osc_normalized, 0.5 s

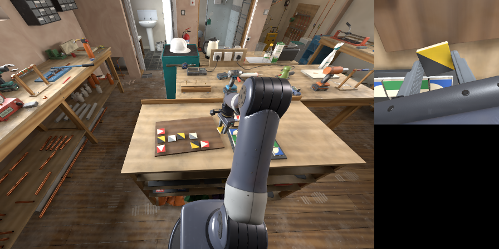R 560 -74 68, 1 0 -100, 96 30 1, 47. Base. Camera 22 153 674, 69 -1 -72, -1 -100 0

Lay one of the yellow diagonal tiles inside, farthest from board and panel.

[-0.235, -0.682, 0.015, -0.001, -0.002, -0.158, 0.25, 0.000, 0.000, 0.000]
